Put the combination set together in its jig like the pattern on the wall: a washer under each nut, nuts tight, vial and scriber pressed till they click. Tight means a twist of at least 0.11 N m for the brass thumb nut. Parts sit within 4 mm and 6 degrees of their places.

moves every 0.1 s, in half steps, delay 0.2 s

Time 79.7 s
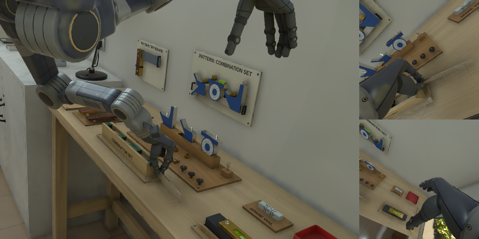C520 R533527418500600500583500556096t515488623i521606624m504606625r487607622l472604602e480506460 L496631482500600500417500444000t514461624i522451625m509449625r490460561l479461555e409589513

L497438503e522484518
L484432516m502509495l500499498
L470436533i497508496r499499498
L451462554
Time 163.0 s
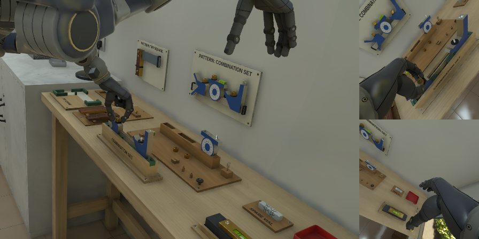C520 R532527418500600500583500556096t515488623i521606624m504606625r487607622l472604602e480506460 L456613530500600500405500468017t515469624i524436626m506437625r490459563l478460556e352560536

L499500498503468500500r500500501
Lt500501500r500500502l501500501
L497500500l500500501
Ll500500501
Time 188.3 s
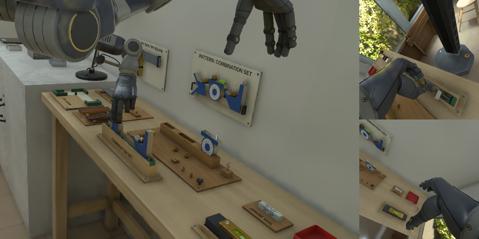C520 R532527418500600500583500556096t515488623i521606624m504606625r487607622l472604602e480506460 L456612531500600500500500600019t518470624i524433626m505438624r490459559l479461554e386545553

Lt498497501i500504500m500503501r500500504l500499504
Lt499496500
Lt499494500i500504500m500505500
Li500505500m500505500
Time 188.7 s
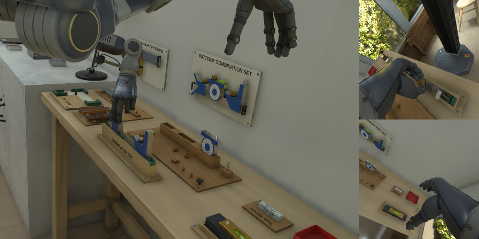C520 R533527418500600500583500556096t515488623i521606624m504606625r487607622l472604602e480506460 L456612531500600500500500600018t515470625i524436625m506437625r490460565l479461559e386545553

Lt500500499m500505500
Lt500500499i500505500m500500499
Li499505500m500499499
Lt500499500i499505500
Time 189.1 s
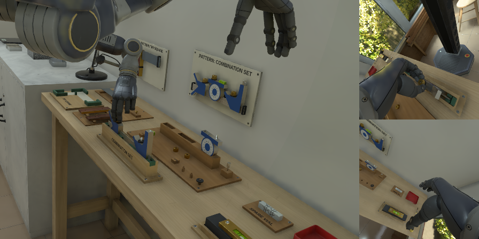C520 R533527418500600500583500556096t515488623i521606624m504606625r487607622l472604602e480506460 L456612531500600500500500600012t515468625i524442625m506442626r490460566l479461559e386545553

Lt500495499i499502499m500503499
Lt501487497i499504498m500507498r500500498l500500498
Lt502480493i498507496m499510496r500500497
Lt502483494m499508497l501500497
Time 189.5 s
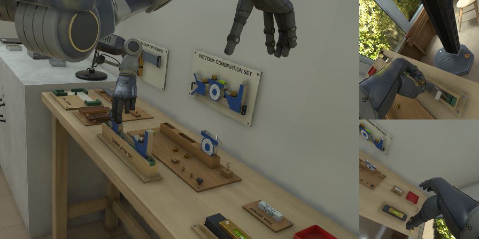C520 R533527418500600500583500556096t515488623i521606624m504606625r487607622l472604602e480506460 L456612531500600500500500600011t515468624i524444626m506441625r490460566l479461559e386545553

L499498498500506500500t501487496i499506498m500506498r500500497
L500498497500542500500m500506497r500500497l501499498e547490503
L500500497502580499500t501488496m500507497l500500498e583478504
L502500496502598499500i498507497r500500497l500500498
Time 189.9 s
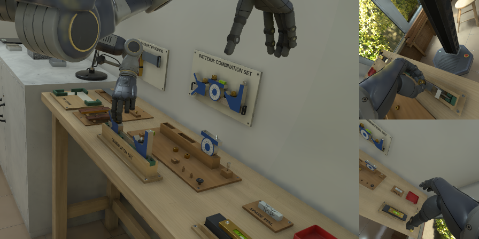C520 R532527418500600500583500556096t515488623i521606624m504606625r487607622l472604602e480506460 L456612531500600500505500600009t515466624i524443625m506442625r490460562l479461556e386545553

L500500497501602502500t498487496i498508497l500500498e592478492
L499500498501602502500t495485495i498510496r500499497l500499498
L500500497500596500500t493483494i498510496m500506498l500499498e569478487
L499500496500560500500i498511496m500506497
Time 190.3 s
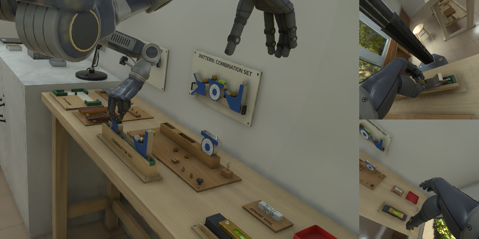C520 R533527418500600500583500556096t515488623i521606624m504606625r487607622l472604602e480506460 L456612531500600500571500571007t521466624i524443625m506444624r491460559l479460553e404540553

L499500498501522502500t489484494r499499499l500499499
Lm500504498l500499499
hold
Lt494488496i498509497m500503499r500499499
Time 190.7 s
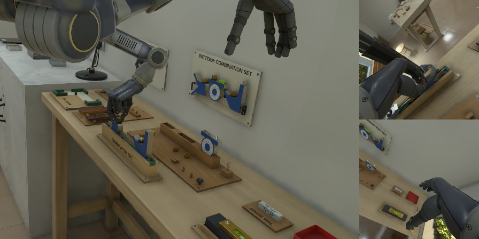C520 R533527418500600500583500556096t515488623i521606624m504606625r487607622l472604602e480506460 L457612530500600500591500541006t521465624i525442626m506445624r490459557l478459552e413537551

L499500498502496499500t498496499i499503499m500501500r501500500
L499500498502492499500t501501500i500499500m500499500
L499500498499492498500t500502500i500498500m500498500r500501501l500500501
L497500500499492498500t500503500i500497500m500496500
L497500500500490500500t499504500i500496500m500495500
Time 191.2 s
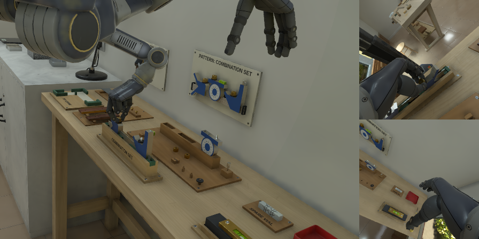C520 R533527418500600500583500556096t515488623i521606624m504606625r487607622l472604602e480506460 L457612530500600501590500544008t521466624i525441626m505445624r491458556l478458551e413538551

L499496498500490500500t497507500i499492499m501489500r500501502l500501501
L499484498t496504500i499494500m501491501r500501506l501502505
L500474497500496500500t496503500l500501503
L506472495500486500500t497501500
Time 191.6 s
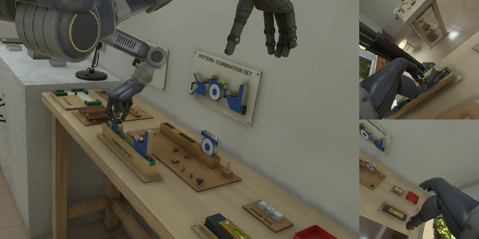C520 R533527418500600500583500556096t515488623i521606624m504606625r487607622l472604602e480506460 L457612531500600500587500550019t520471624i525436626m505438624r490459558l478459552e411538552

L513476494500470500500r500500502l500500502e501492502
L526484494500446500500t498500500r500500502e496500501
L539490491500426500500r500500502e490512500
L545492489500416500500r500500502l500500502e483518501
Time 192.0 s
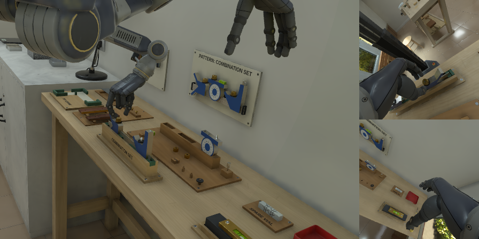C520 R533527418500600500583500556096t515488623i521606624m504606625r487607622l472604602e480506460 L458607530500600500580500560026t516474624i524432626m506433625r490460563l478460556e410536552

L548492489500412500500e474516503
L549490490502412499500l501501502e470514504
L549492488502412499500e464514504
L547494487499412498500e461512503
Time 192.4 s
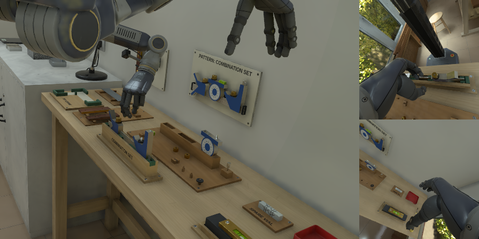C520 R533527418500600500583500556096t515488623i521606624m504606625r487607622l472604602e480506460 L468605529500600500532500595026t515474624i524432626m506433625r490460566l478460559e406539553

L542496488499414498500e459510503
L539496491502414499500e459506503
L539498491502412499500e467496504
L541498490500414497500e479476507
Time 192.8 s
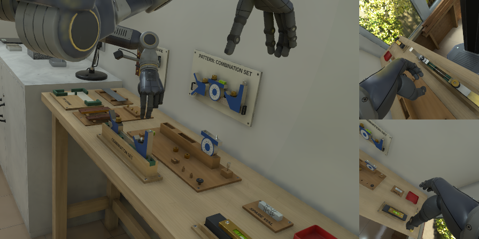C520 R533527418500600500583500556096t515488623i521606624m504606625r487607622l472604602e480505460 L478604527499600500467500594026t515474624i524432626m506433625r490460566l479461560e398541554

L542500488502418499500e498452510
L537502488502428499500e519442507
L531502490502438499500e534440503
L526502491500444500500e534456500
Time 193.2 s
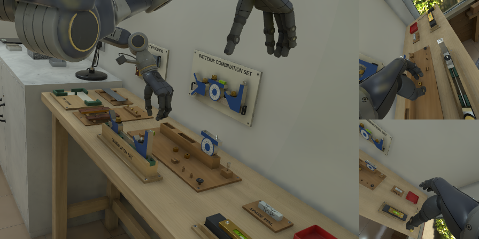C520 R532527418500600500583500556096t515488623i521606624m504606625r487607622l472604602e480506460 L488604525499600500417499555026t515474624i524432626m506433625r490460566l479461560e393536555

L527504488499444498500e529500497
L528508490499442498500e522554492
L528508493500438500500e523580487
L530512493502428499500
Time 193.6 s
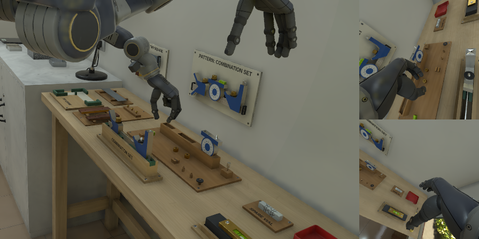C520 R533527418500600500583500556096t515488623i521606624m504606625r487607622l472604602e480506460 L494605524499600500401499515026t515474624i524432626m506433625r490460566l479461560e400528556

L533516493502418499500
L536520493502412499500e583556460
L535524492502412499500e594544451
L534528490501412502500e599536441
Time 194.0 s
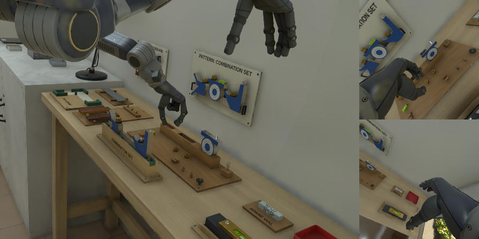C520 R532527418500600500583500556096t515488623i521606624m504606625r487607622l472604602e480505460 L501608522500600499407500463026t515474624i524432626m506433625r490460566l479461560e408544551

L532532492501412502500e600532430
L530532493501410502500e593528421
L530532493500412500500e591520412
L528532493500418500500e583510408
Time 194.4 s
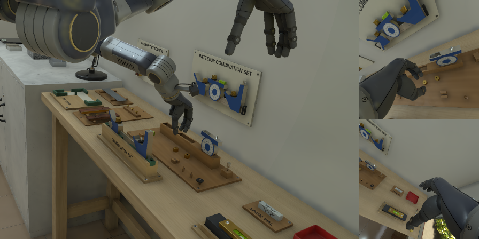C520 R533527418500600500583500556096t515488623i521606624m504606625r487607622l472604602e480506460 L509614521500600500449500414026t515474624i524432626m506433625r490460566l479461560e428553539

L525528492502424499500e574502408
L516524494500444500500
L509520498500468500500
L503512500502486499500
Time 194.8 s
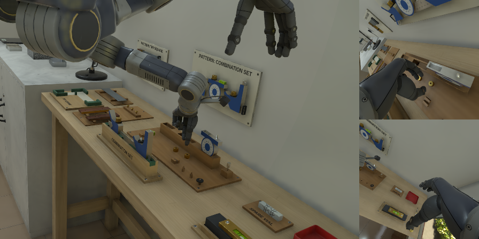C520 R533527418500600500583500556096t515488623i521606624m504606625r487607622l472604602e480505460 L516621520500600500510500400026t515474624i524432626m506433625r490460566l479461560e446556520

hold
L496500501500500500500
hold
L498498501
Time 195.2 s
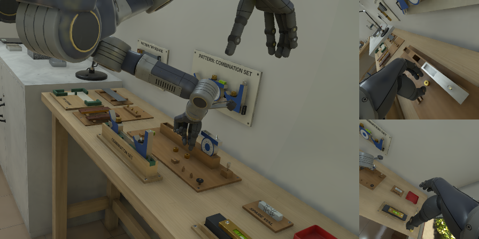C520 R533527418500600500583500556096t515488623i521606624m504606625r487607622l472604602e480505460 L517624519500600500525500403026t515474624i524432626m506433625r490460566l479461560e450556513

hold
L499500498
L497510500
L496522501
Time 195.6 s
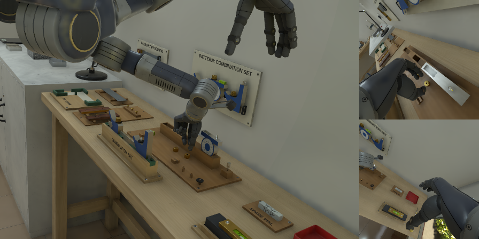C520 R533527418500600500583500556096t515488623i521606624m504606625r487607622l472604602e480505460 L517624519500600500525500403026t515474624i524432626m506433625r490460566l479461560e450556513

L496532501
L497534503
L498528501
L497520500
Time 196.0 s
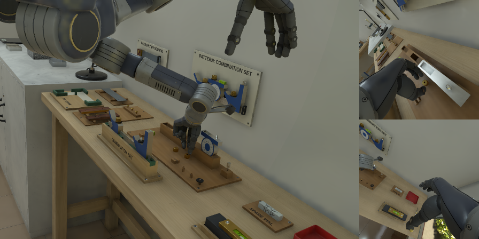C520 R533527418500600500583500556096t515488623i521606624m504606625r487607622l472604602e480505460 L517629520500600500525500403026t515474624i524432626m506433625r490460566l479461560e450557511

L497510500i500500499
hold
hold
hold
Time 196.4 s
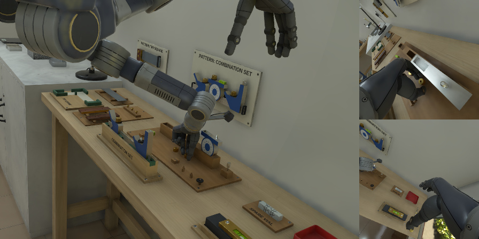C520 R533527418500600500583500556096t515488623i521606624m504606625r487607622l472604602e480505460 L517634520500600500525500403026t515474624i523433625m506433625r490460566l479461560e450559509

Lt500496500i501504501m500505500
Li501508501
Lt500496500i500504500m500505500
Lt500496500i500505500m500505500
Lm500504500
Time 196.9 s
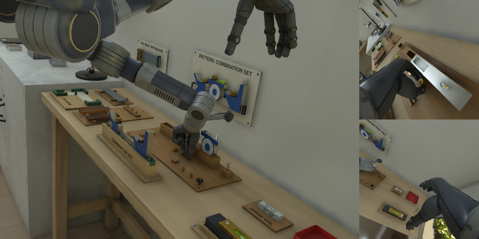C520 R533527418500600500583500556096t515488623i521606624m504606625r487607622l472604602e480506460 L517634520500600500525500403017t515470624i524439626m506437625r490460566l479461560e450559509

Lt500496500i500502500
Lt500498499i499502499m500501499
Lt501494498i499503498m500503498r500499498l500500498
L497494500t501493497r500500497
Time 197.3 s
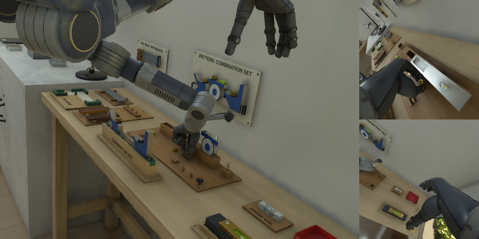C520 R533527418500600500583500556096t515488623i521606624m504606625r487607622l472604602e480505460 L517634520500600500525500403012t515468625i524441626m506440626r490460566l479461560e450559509

L497482500t501492498i500504499m500504499l501500497
L496468498r500500497
L493454498500504500500i499504499r500500497l501499497
L489440496500510500500r500500497
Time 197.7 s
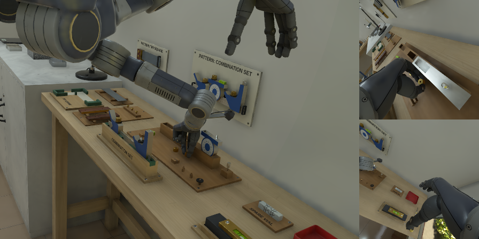C520 R533527418500600500583500556096t515488623i521606624m504606625r487607622l472604602e480505460 L517631520500600500525500403010t515466624i524442625m506441625r491460563l479461557e450559510

L484422493500516500500r500500497l500500498e484476550
L474412488500522500500r499500497l500500498e479472556
L459414479500524500500e471480555
L443430469500526500500t500493498r500499498l500499498e464492551
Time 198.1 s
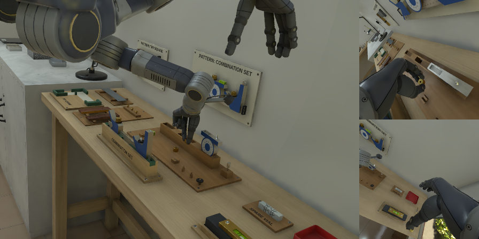C520 R533527418500600500583500556096t515488623i521606624m504606625r487607622l472604602e480505460 L515617519500600500516500401010t515466624i524442625m506441625r491460560l479460554e447556518

L427456459500528500500e459502544
L416480452500528503500e458510537
L411494449500526503500r499499499l500499499e459516529
L414498449498524501500e468502527
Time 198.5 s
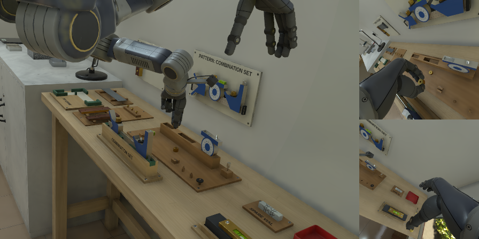C520 R533527418500600500583500556096t515488623i521606624m504606625r487607622l472604602e480505460 L502604511501600500495500400010t515466624i524442625m506441625r491459557l479459552e439553530

L422500453500522500500e480478529
L433502460500520500500t501493498r500498499e494466524
L449502470498514501500e501466514
L467500478e506472508
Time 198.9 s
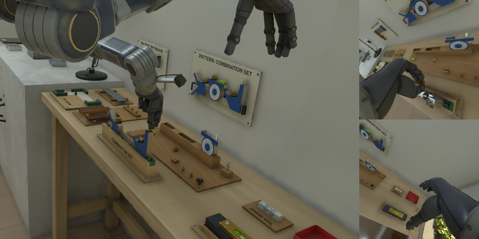C520 R533527418500600500583500556096t515488623i521606624m504606625r487607622l472604602e480505460 L484604502501600501478501403010t515466624i524442625m506441625r490459557l478458551e432553536

L484500490500502503500e507482502
hold
hold
hold
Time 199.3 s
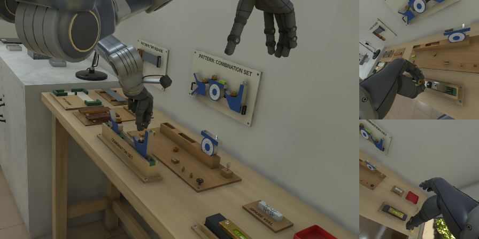C520 R533527418500600500583500556096t515488623i521606624m504606625r487607622l472604602e480506460 L478604498500600500473500404010t515466624i524442625m506441625r490457556l478458551e433547538

hold
L497500497
L499504496
L502508496e506494498
L502510496e509488498
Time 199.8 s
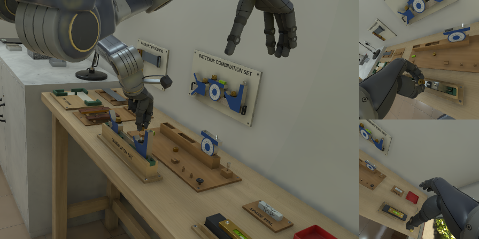C520 R533527418500600500583500556096t515488623i521606624m504606625r487607622l472604602e480506460 L478604498500600500473500404010t515466624i524442625m506441625r490457556l478458551e433547538

L501510494e510484500
L499510496e506490501
L500510497
L499510498
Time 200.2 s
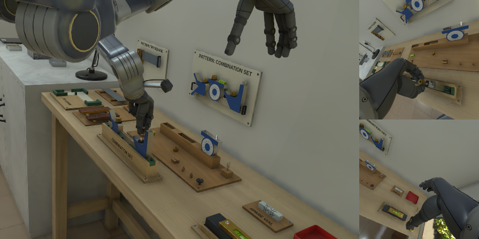C520 R533527418500600500583500556096t515488623i521606624m504606625r487607622l472604602e480506460 L479607497500600500473500404010t515466624i524442625m506441625r490457556l478458551e435545538

L497510500
L497510500
L499510498
L499510498
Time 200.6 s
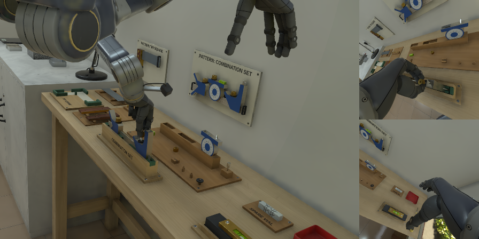C520 R533527418500600500583500556096t515488623i521606624m504606625r487607622l472604602e480505460 L479609497500600500473500404010t515466624i524442625m506441625r490457556l478458551e435546537

L499510498
L499510498
hold
hold
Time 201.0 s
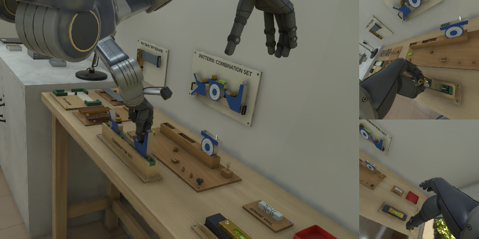C520 R533527418500600500583500556096t515488623i521606624m504606625r487607622l472604602e480505460 L479612497500600500473500404010t515466624i524442625m506441625r490457556l478458551e435547537

hold
L497500500499540498500t502491498m499505498e482470525
L496500498500578497500t502490497m499506497
L494500499502592499500i499504499e450436552
L496500501500594500500m500504498
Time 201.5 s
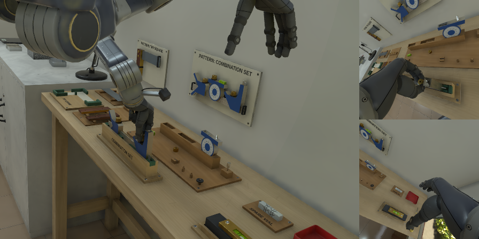C520 R533527418500600500583500556096t515488623i521606624m504606625r487607622l472604602e480506460 L479612497500600500462500407010t515466624i524442625m506441625r490457556l478458551e433545539

L496500501500594500500t500491497i499506498e438422544
L497500500500594500500
L497500500500594500500e450418521
L497500500500586500500
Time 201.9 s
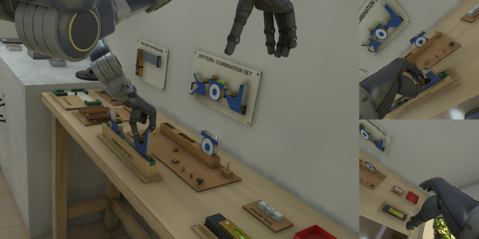C520 R533527418500600500583500556096t515488623i521606624m504606625r487607622l472604602e480505460 L479612497501600500411501454009t517466624i524441626m505442624r490457556l478458551e422530549

L497498500500554500500t499491497
hold
L500500500
L500500500499500498500
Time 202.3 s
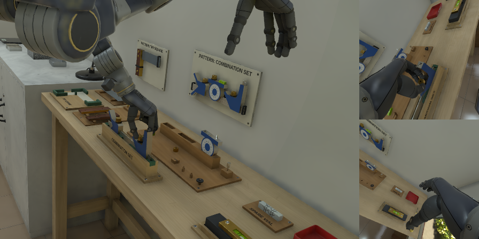C520 R533527418500600500583500556096t515488623i521606624m504606625r487607622l472604602e480506460 L478612497500600501401500511009t516466624i524441625m505442624r490457556l478458551e414515552

hold
L499500498500500500500t498491498i499505499
hold
hold
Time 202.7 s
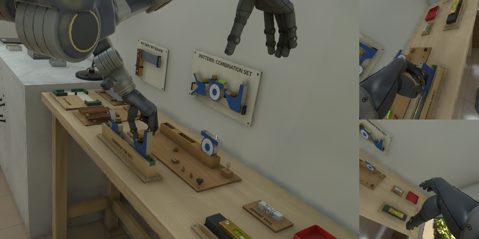C520 R533527418500600500583500556096t515488623i521606624m504606625r487607622l472604602e480506460 L479612497501600500401501512009t516466624i524442625m505442624r490457556l478458551e414515552

L498500501500496500500t499493498i500504499m500503499
L498500501500486500500t500498499i500501499m500501499
L499500498500454500500t500501500i500499500m500499500e508548501
L499502496500420500500t500502500i499498500m500498500e530576493
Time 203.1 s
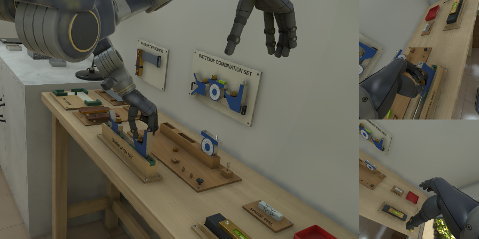C520 R533527418500600500583500556096t515488623i521606624m504606625r487607622l472604602e480506460 L479612497500600500401500511009t515466624i524442626m505442624r490457556l478458551e414515552

L499502498500402500500t501503500i499497500m500498500
L499500498500396500500i500498500e565590462
L500500497501394502500
L500500497501396502500t500499500e568578441
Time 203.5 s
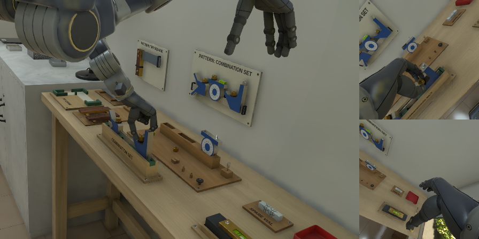C520 R533527418500600500583500556096t515488623i521606624m504606625r487607622l472604602e480506460 L479612497501600499408500460014t515468624i523439626m506439625r490457556l478458551e419530550

L499500496501396502500t499500500i500498500m500499500r500502502l500501501
L497500497501400502500r500501504l501503503e555542441
L497500497501434502500i500499500m501498501r500501503l500502505e540508464
Lr500501506
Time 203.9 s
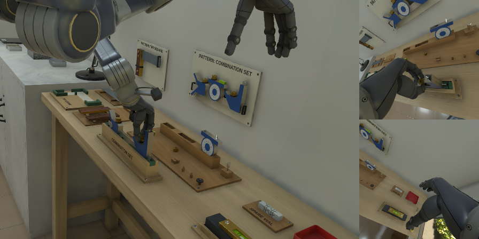C520 R533527418500600500583500556096t515488623i521606624m504606625r487607622l472604602e480506460 L479612497501600499463500407016t515469624i524438626m506439625r490458556l478459551e432547539

Ll500500502
Lr500501505l501500502
L497500500r500500502
Lr500500502l501500502
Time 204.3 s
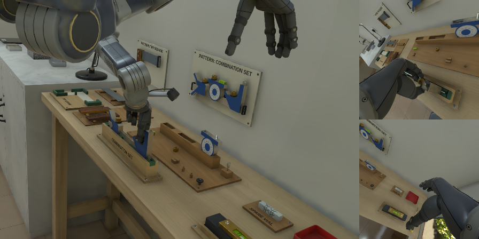C520 R533527418500600500583500556096t515488623i521606624m504606625r487607622l472604602e480506460 L479612497500600500492500400017t515469624i524437626m506437625r490459563l478461556e437548534

Ll500500502
L500500500
hold
hold
hold
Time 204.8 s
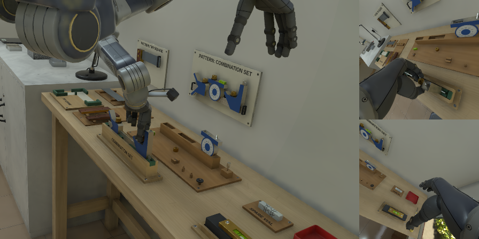C520 R533527418500600500583500556096t515488623i521606624m504606625r487607622l472604602e480506460 L479613497500600500491500400017t515469624i524437626m506437625r490460566l479461559e437548534

Lt500496501i500505500m500505500
hold
Lt500498500i500502500m500501500
Lt501496498i499502499m500502499
L499500498500520500500t501492497i499504498m500504498r500500497l501499498
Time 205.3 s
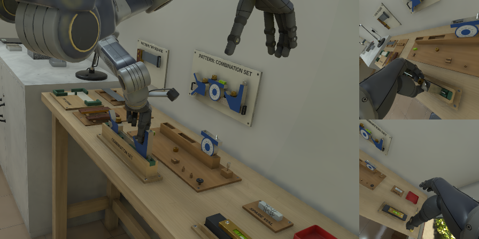C520 R533527418500600500583500556096t515488623i521606624m504606625r487607622l472604602e480506460 L479613497500600500491500400012t515467625i524440626m507440626r490460566l478461559e437548534

L497500500500562497500t501490497i499505498e479464531
L497498500500594497500m499505498r500500497l501500497
L496498501500604500500t500490497i499505499r500500497l500500498e449428555
L496498501500606500500r500500497l500500498e440420553
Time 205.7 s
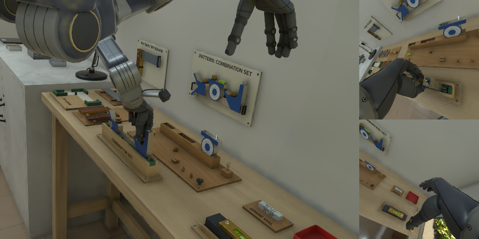C520 R533527418500600500583500556096t515488623i521606624m504606625r487607622l472604602e480505460 L479613497501600500462500408010t515466624i524441625m507441625r490460563l479460557e435545537

L497498500500606500500t500490497i499506498r500500497l500500498e433414548
L497498500500606500500r500500497l500499498
L497498500500606500500
L497496500500586500500r500499497l500499498e459434513
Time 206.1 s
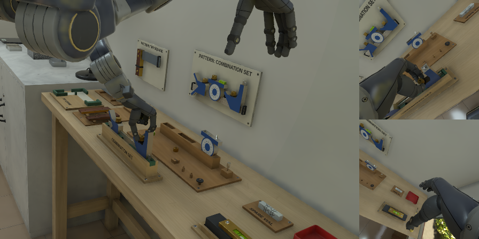C520 R533527418500600500583500556096t515488623i521606624m504606625r487607622l472604602e480505460 L479613497500600500407500463009t515466624i524441625m506442625r490460560l479460554e423528548

L498496501499544498500
hold
Lt499492498r499499499l500499498
hold
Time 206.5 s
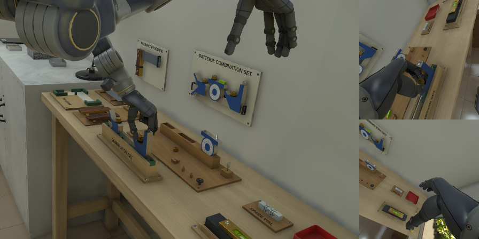C520 R533527418500600500583500556096t515488623i521606624m504606625r487607622l472604602e480505460 L478613497500600500401500512009t515465624i524440625m506442625r490459557l478459552e414516552

Lr500498499
Lt500494498i499504499m500503499
L499500498500496500500t500498499i500502499m500501499r500500501
L499500498500488500500t500501500i500499500m500499500r500501501l500500501
L499498498500458500500t500502500i500498500m500498500e504544502
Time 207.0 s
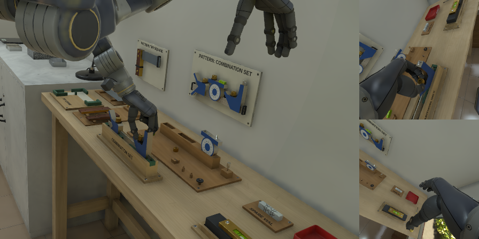C520 R533527418500600500583500556096t515488623i521606624m504606625r487607622l472604602e480505460 L479613497500600500401500511010t515466624i524440625m506441625r490457556l478458550e414516552

L499498498500422500500t500503500i500497500m500497500e523576494
L499498496500404500500t500502500m500498500
L500500497500398500500e563592463
L500500497501396502500m500499500r500501502l501501502
